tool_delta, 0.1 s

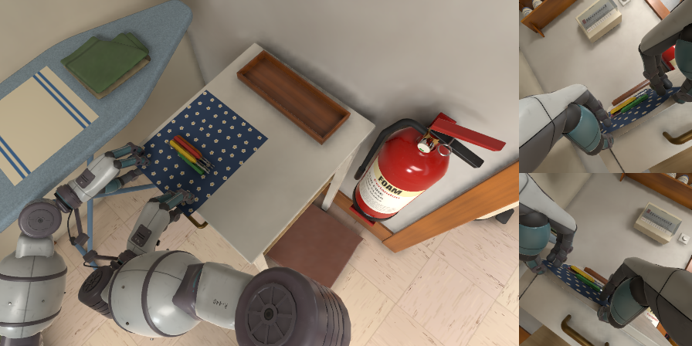R -247 767 229, 37 73 58, 39 -68 61, 15, tips 21 39 153, 30 72 155, 6 76 155. L -366 766 338, 46 73 50, -50 68 -54, 16, tips 21 -38 153, 30 -74 155, 6 -77 154. Base. Camera 782, -6 93 37, 100 6 0

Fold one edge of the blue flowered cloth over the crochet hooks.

R500501499500500500492t500504500i500494500m500496500 L500500500500500500492t500496500i500506500m500505500 B500500500
